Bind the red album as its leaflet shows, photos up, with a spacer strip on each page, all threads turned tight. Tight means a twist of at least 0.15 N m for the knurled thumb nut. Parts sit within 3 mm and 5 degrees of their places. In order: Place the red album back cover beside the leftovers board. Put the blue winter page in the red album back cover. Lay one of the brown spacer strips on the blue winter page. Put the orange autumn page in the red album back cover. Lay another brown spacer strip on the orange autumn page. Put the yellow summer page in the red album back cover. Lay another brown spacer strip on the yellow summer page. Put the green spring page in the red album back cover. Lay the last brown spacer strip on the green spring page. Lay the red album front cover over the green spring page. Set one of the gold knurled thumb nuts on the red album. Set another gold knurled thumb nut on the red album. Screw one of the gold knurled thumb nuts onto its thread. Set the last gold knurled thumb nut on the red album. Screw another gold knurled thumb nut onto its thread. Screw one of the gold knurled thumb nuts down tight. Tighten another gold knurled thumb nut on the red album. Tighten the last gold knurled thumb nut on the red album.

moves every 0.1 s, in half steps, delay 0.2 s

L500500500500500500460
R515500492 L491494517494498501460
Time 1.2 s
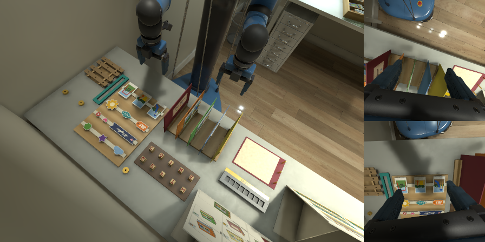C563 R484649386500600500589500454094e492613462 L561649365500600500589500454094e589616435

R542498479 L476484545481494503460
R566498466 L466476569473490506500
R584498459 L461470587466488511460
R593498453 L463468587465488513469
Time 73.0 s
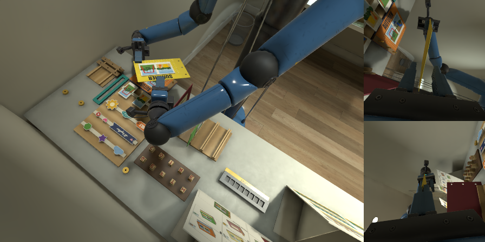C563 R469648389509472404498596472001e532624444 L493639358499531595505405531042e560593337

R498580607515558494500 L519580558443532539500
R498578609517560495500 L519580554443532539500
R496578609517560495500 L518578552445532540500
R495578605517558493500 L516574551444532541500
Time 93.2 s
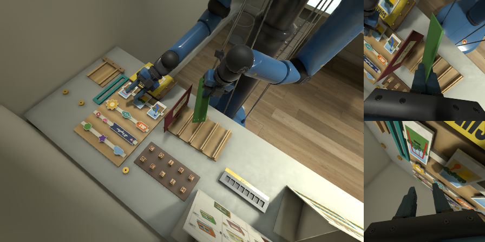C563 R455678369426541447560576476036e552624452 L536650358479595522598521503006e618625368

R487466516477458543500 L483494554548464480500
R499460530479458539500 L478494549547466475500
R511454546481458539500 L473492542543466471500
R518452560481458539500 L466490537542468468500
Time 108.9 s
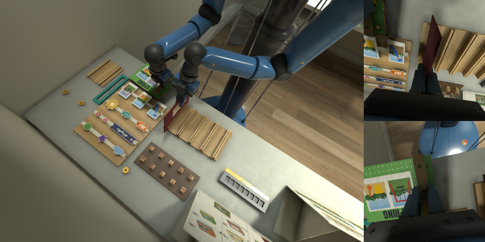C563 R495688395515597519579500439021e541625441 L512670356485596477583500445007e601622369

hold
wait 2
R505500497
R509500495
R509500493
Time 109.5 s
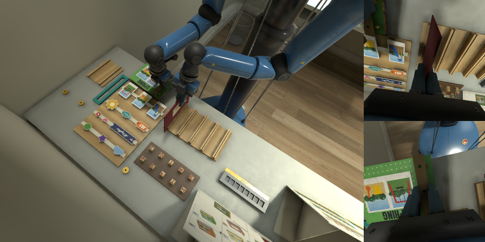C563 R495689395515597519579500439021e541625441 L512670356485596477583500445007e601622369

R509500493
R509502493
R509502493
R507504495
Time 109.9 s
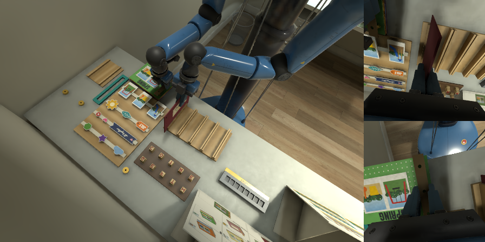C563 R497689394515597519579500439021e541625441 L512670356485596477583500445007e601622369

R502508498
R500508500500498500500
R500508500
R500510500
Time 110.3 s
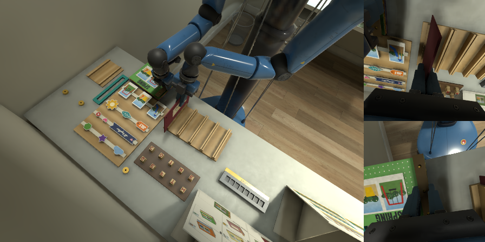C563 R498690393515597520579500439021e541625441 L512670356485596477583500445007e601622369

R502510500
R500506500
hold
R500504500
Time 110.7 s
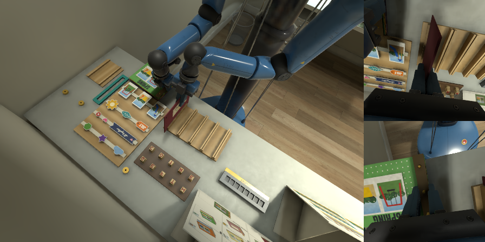C563 R498692393514597520579500439021e541625441 L512670356485596477583500445007e601622369

hold
hold
hold
hold
hold
R500502500
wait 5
R500504500
hold
R500504498
hold
R502506498
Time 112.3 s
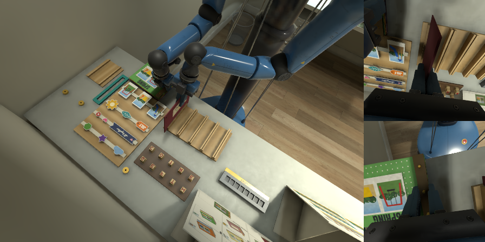C563 R498692393514597519579500439021e541625441 L512670356485596477583500445007e601622369

hold
R502506500
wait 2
R500508500
hold
R500500500500500500500 L500500500500500500500
R502502502502500498500
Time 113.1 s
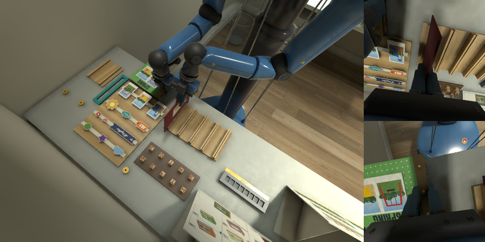C563 R498692393514597519579501439021e542625442 L513670356485596477583500445007e601622369

L498500498
hold
hold
hold
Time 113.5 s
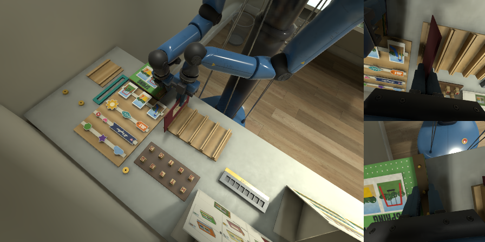C563 R498692393514597519579501439021e542625442 L512670356485596478583501445007e601622369

L500500500
R502502502
hold
R504502503
hold
R502504502
hold
R500504502
R500504500
hold
R502506500
hold
R504506501503500496500
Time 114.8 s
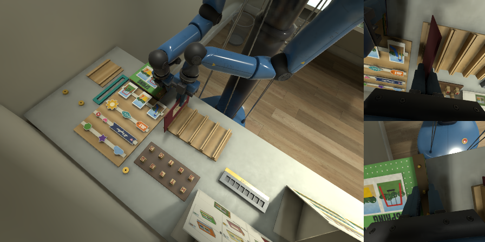C563 R498692393513597519579501439021e542625442 L512670356485596477583500445007e601622369

R504506503
R504508503
R502508502
R500500500500500500500
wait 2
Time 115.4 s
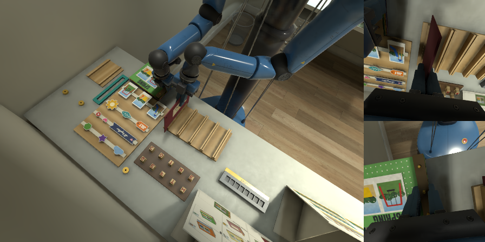C563 R498692393514597519579501439021e542625442 L512670356484596477583501445007e601622369

hold
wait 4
R498498498
R498498500
hold
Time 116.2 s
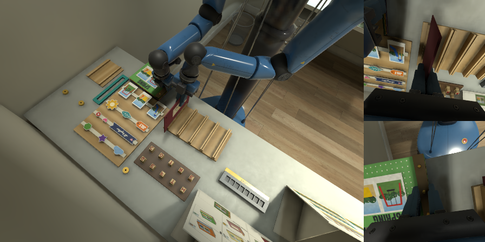C563 R498692393514597519579501439021e542625442 L512670356485596477583500445007e601622369

hold
hold
R500502500
R498502500
R498500498
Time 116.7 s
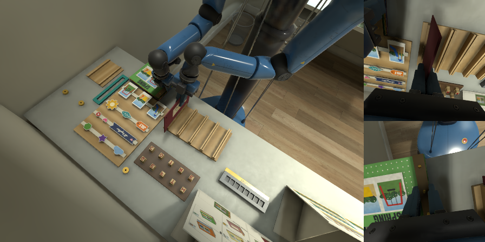C563 R498692393514597519579501439021e542625442 L512670356485596477583500445007e601622369

R501500496
R502502498
R504502501
R504502503
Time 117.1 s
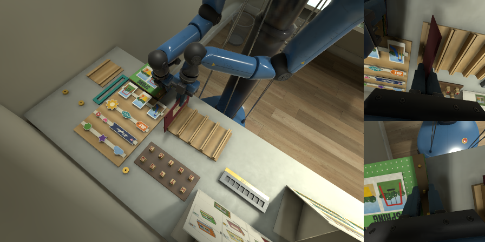C563 R498692393514597519579501439021e541625441 L512670356485596477583500445007e601622369

hold
R500500502
hold
R500502500
hold
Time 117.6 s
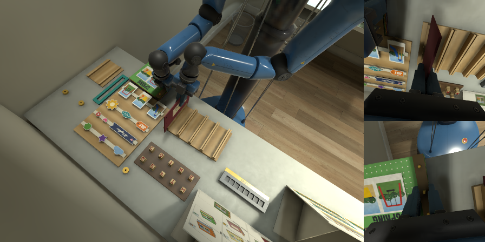C563 R498693393514597519579500439021e542625442 L512670356485596477583500445007e601622369

hold
R500500500500500500510
R500500500500500500509
hold
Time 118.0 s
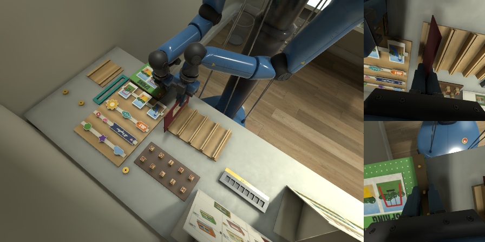C563 R498693393514597519579501439021e542625442 L512670356485596477583500445007e601622369

hold
R498494500500500500505
R496474499497498504500
R487456494492492513500
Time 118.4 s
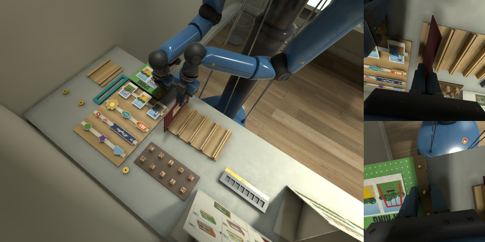C563 R498693393514597519579501439030e542625442 L512670356485596477583500445007e601622369

R468456483483480532500
R450466473476472547500 L500496500
R433482467476470557500 L500486500
R419492460478470561500 L500474500
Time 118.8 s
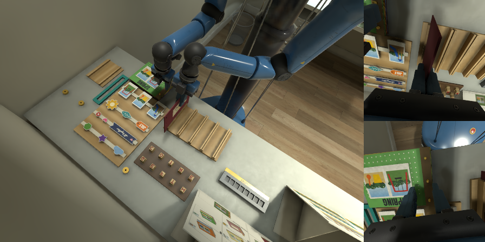C563 R491684390491599507585512449036e546625448 L512670356485596477583500445007e601622369

R410498455477468563500 L500464500
R406500454477468565500 L500456500
R408496456477468565500 L500450500
R413490459477466563500 L500448502504496501500
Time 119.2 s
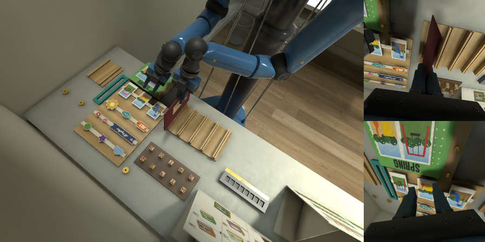C563 R475683381453587487584540463036e550624452 L512664356485596477583500445007e600622369

R425482463476464561500 L493452505514484502500
R437476467476462557500 L486460510526472504500
R453474478477460553500 L477476516536460500500
R465472488475460551500 L468490523543452495500
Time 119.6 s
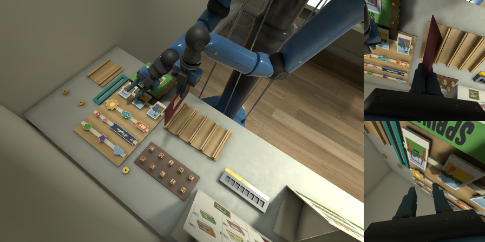C563 R455679372426550455564572474036e552624452 L511652357485598486589507455007e595621368

R481470505476460547500 L464498524544452489500
R493464519479458543500 L466502525541454485500
R505460531479456541500 L470504523538456480500
R517456545477458541500 L474504522536458476500
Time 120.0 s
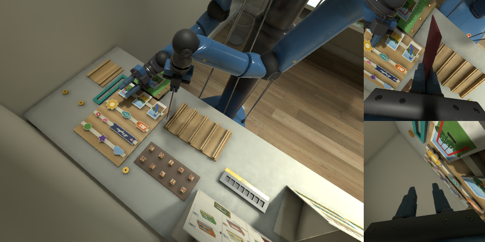C563 R450673372433514427543587477036e551624448 L504651362493599514599508493007e584616364

R525452555479458541500 L478502521535458471500
R534446566481456541500 L481498519535456469500
R540440576483454544500 L483496515534456467500
R545440570484450546500 L488494514534456463500
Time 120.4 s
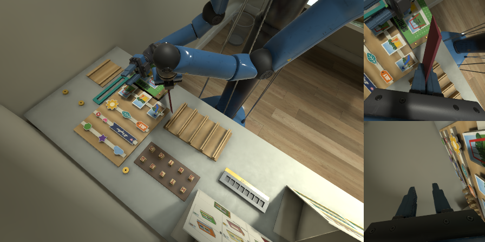C563 R455664382456488411525593475036e546625444 L499652366503593537597488521007e576612361

R547442558488446547500 L489490514537452460500
R539454535493452539500 L492486513538452456500
R527470509497462528500 L494484511538452454500
R515482496499476516500 L495482507536454453500
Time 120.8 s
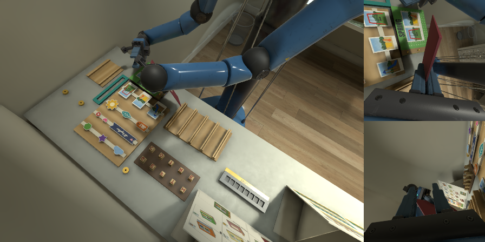C563 R465652397502471404503596471036e529624445 L496650370511574566572448546007e566604353

L495480507538454454500
L492476509538456454500
L490476509538458454500
L489478508533466461500
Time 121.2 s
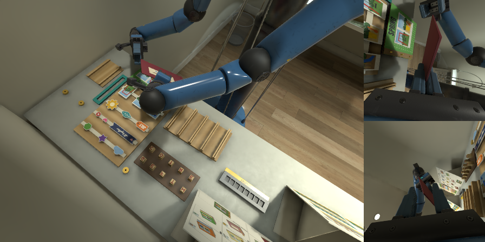C563 R467650396514472405499596471036e525623446 L494646372506547588530415544007e564601348

L491484507525476470500
L495490505515488482500
L498496502
hold
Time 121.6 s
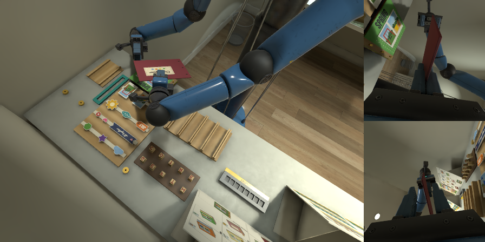C563 R467650396514472405499596471036e525623446 L492642373498530595503405530007e564600346

hold
R507490481
R512484463500502500500
R513484458
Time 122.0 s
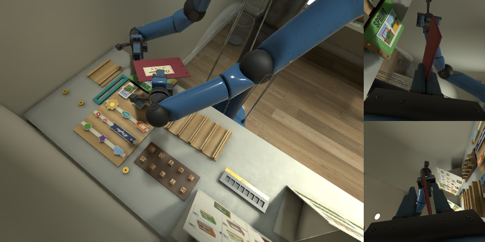C563 R467649396514472405499596471036e525623446 L492642373498529596502404529007e564600346

R509486461500502500464
R504492476
hold
hold
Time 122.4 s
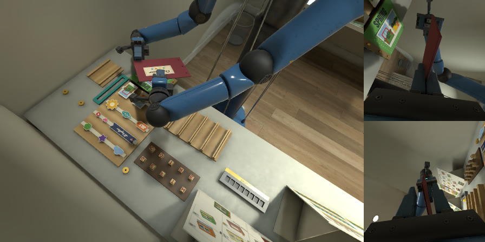C563 R469646387513472405499596471036e531624444 L492642373498529596502404529007e564600346

hold
hold
L502498500500500500529
hold
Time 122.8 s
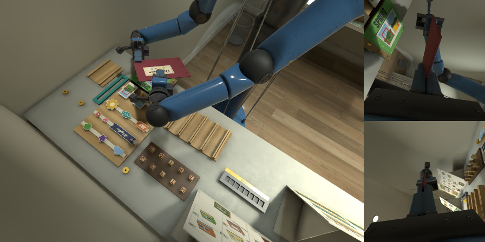C563 R469646387513472405499596471002e531624444 L492642373498529596502404529007e564600346

hold
R500500500 L500500500
hold
hold
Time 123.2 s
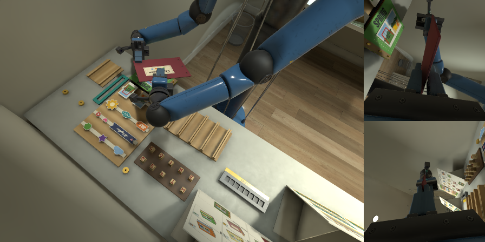C563 R469646387513472405499596471002e531624444 L492642373498529596502404529031e564600346

L501498494
L502488466
L501480435
L502478425
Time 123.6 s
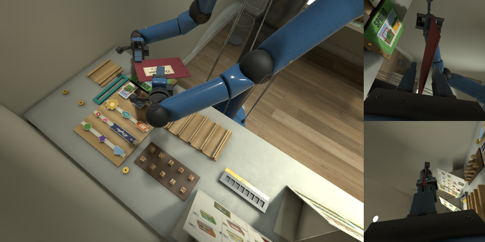C563 R469646387513472405499596471002e531624444 L492641370498529596502404529036e563599344

R500504502500502500500 L503484436498500502540
R498520526502514498500 L506508475486508510540
R497540554507528497500 L509536518472518520540
R499562581511544496500 L516562547459526528540
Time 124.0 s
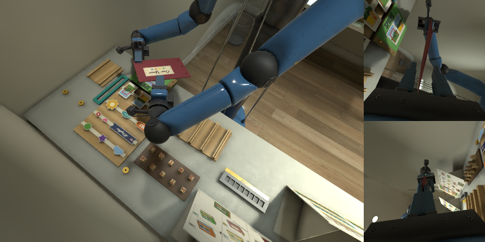C563 R469647388512472405498596472002e531624444 L493638358498530595503405530036e561594338

R500578597513556496500 L519576556449530536540
R500582608513558494500 L519580558445532540537
R498580611515558494500 L517578554443534539500
R496580611517560495500 L518578552443534539500
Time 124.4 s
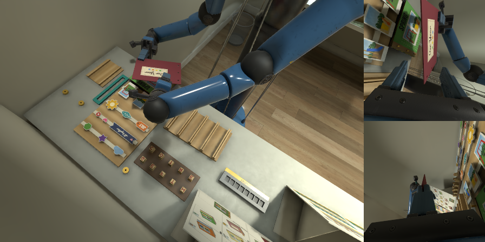C563 R468662406477480405492598482002e542625444 L496653367505560580532424556078e565602346

R495578605517560493500 L516576549445532540500
R498568575516550490500 L516570549447532540500
R499554542513538492500 L515562547449532538500
R499532518507522493500 L514550537458524532500
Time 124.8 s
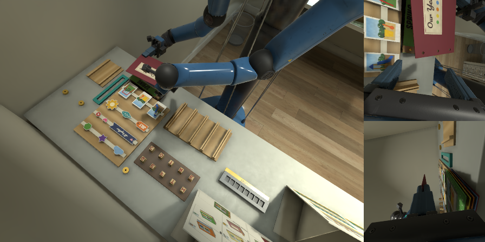C563 R468679429438493422492600498002e547625441 L499670379499589546566466567094e578613362

R499510506503508496500 L510534524472516524500
L504516511486508512500
hold
L498500500500500500500
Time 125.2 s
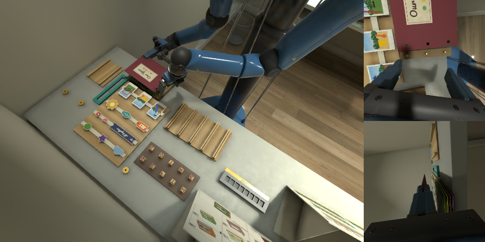C563 R468684433428499431496600504002e549624439 L502679386484597521580500560094e591619371

hold
R502498498
R514500490500502502500
R523502482
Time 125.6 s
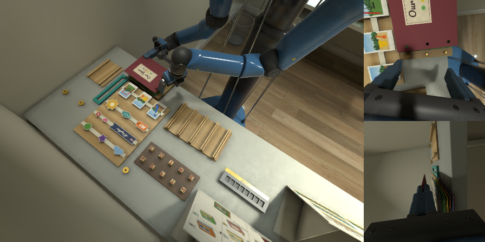C563 R467685433428500431496600504002e549624439 L502679386484597521580500560094e591619371

R523504482498502500500
R519504485498502500500 L500500500
R510506491
R502508498
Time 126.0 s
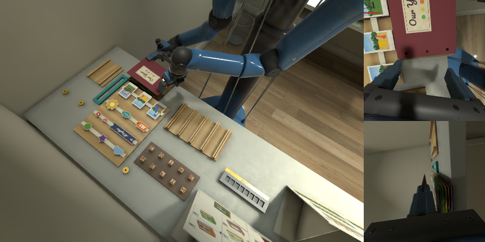C563 R472685430427499432496600503002e552624436 L502679386484597521580500560094e591619371

hold
R500502500
hold
hold
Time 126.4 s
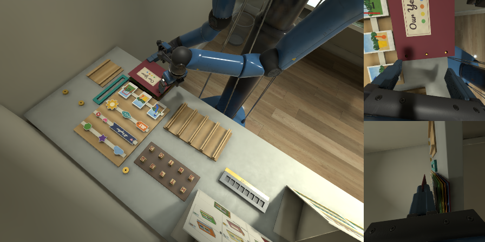C563 R472686429426499432495600503002e552624436 L502679386484597521580500560094e591619371

hold
hold
hold
R500500500502500498500
R500502500
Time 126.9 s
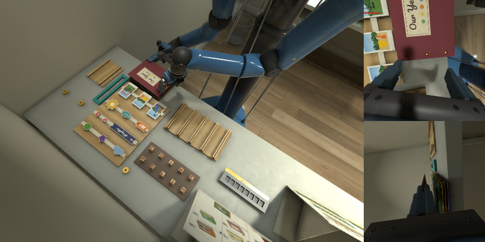C563 R472687429426499432495600503002e552624436 L502679386484597521580500560094e591619371

R502502500502500498500
R500504500
R500506500
R500504500501500504500
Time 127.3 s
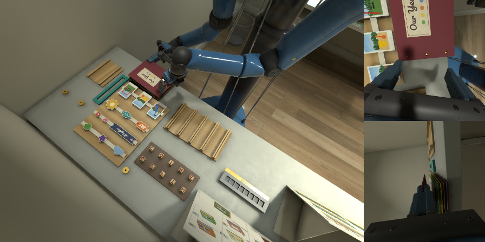C563 R473688429426501432497600505002e552624436 L502679386484597521580500560094e591619371

R502500500503500507500
R502500498503500505500
hold
hold
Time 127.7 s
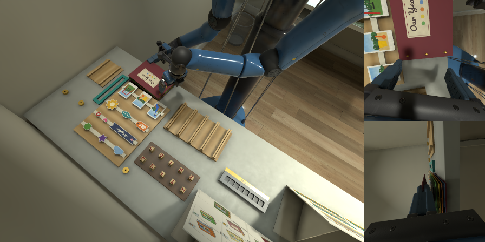C563 R473688429426500432494600507002e551624437 L502679386484597521580500560094e591619371

hold
R500500500500500500510
hold
hold
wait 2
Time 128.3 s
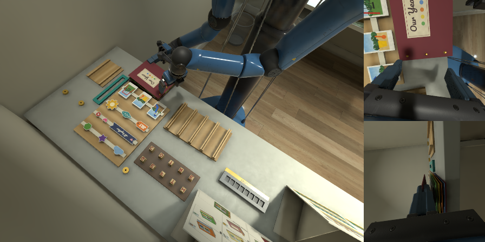C563 R473688429426500432494600507002e551624437 L502679386484597521580500560094e591619371

hold
R507498509
R520498528
R530500539
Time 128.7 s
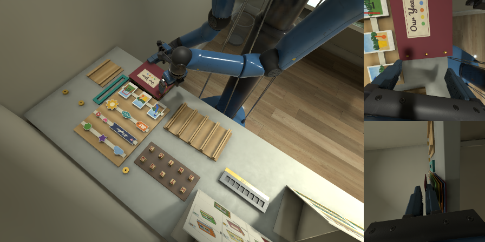C563 R473688429426500432494600507012e551624436 L502679386484597521580500560094e591619371

R530500537
R522500528
R510500514
hold
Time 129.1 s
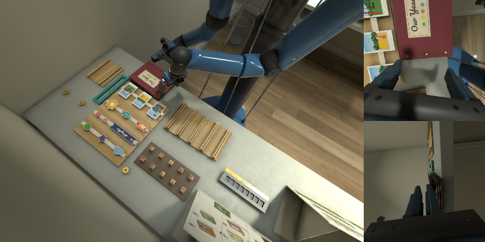C563 R478688436426500433494600507012e549624436 L502679386484597521580500560094e591619371

hold
R475492516495500493530 L501488472498496500460
R448486530488502486500 L502474439496492499460
R419480525479504478500 L504460414494488499460
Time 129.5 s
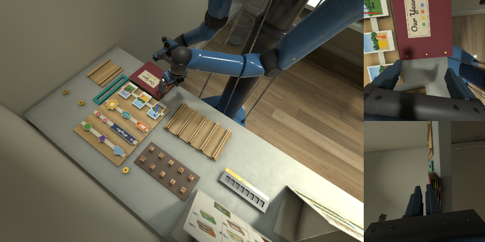C563 R479688438426500432494600506012e548624437 L502679385484597521580500560094e591619370

R395478511474506471500 L503454395492484499500
R387476483473508469500 L505450385490482496464
R391478458471512469500 L505448381490482496500
R403478437471516469500 L505446381490482498500
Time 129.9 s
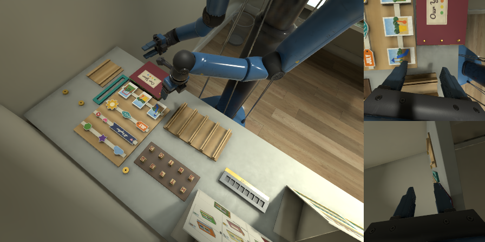C563 R462684442425502434509599493042e545625442 L503671368483597515575503566064e592620367

R411476424471518467500 L505446381490482500500
R423476416469522466500 L507448384490482500500
R430474411467526464500 L509446384490480498500
R440474409466532462500 L509446386490480498500
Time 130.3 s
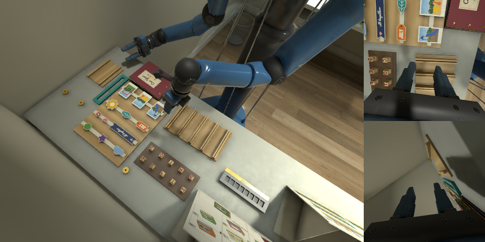C563 R440679429420507441530590470042e546625443 L504660343482598507565507576043e590618360

R450472409464538460500 L507444384490482500500
R468468410462542457500 L509446386490482500500
R482464410460542457500 L510446388490482498500
R500462413461542455500 L512446390492482499500
